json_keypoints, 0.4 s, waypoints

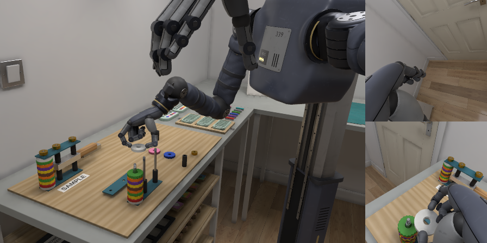R 487 -67 1020, 14 44 -89, 95 -31 0, 24, tips 16 20 107, 16 73 108, 6 45 63, -10 43 56, -22 42 51. L 480 414 1362, 0 0 -100, -100 0 0, 96, tips 15 12 123, 21 -106 124, 4 -106 125, -13 -107 122, -28 -104 102. Camera 623 767 1423, -29 -89 -35, -96 29 4
{"right": {"points": [470.3, -120.2, 1125.8, 466.2, -60.2, 1019.6, 508.4, -73.9, 1019.5], "thumb": [16.3, 19.7, 107.0], "index": [16.5, 73.1, 107.7], "middle": [6.5, 45.0, 62.7], "ring": [-10.2, 43.0, 56.2], "little": [-22.1, 41.9, 51.2]}, "left": {"points": [480.0, 414.3, 1481.9, 421.9, 414.2, 1361.9, 537.9, 414.3, 1361.9], "thumb": [15.1, 12.0, 123.1], "index": [21.1, -105.7, 124.2], "middle": [4.0, -106.2, 125.3], "ring": [-12.5, -106.9, 121.5], "little": [-28.1, -104.4, 102.2]}}

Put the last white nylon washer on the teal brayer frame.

{"right": {"points": [490.5, -89.4, 1109.9, 488.6, -30.8, 1004.2, 516.9, -36.9, 1004.3], "thumb": [16.4, 27.7, 104.8], "index": [17.4, 64.8, 104.7], "middle": [6.5, 45.0, 62.6], "ring": [-10.2, 43.0, 56.5], "little": [-21.7, 42.0, 51.5]}, "left": {"points": [480.0, 414.3, 1481.9, 422.0, 414.2, 1361.9, 538.0, 414.2, 1361.8]}}
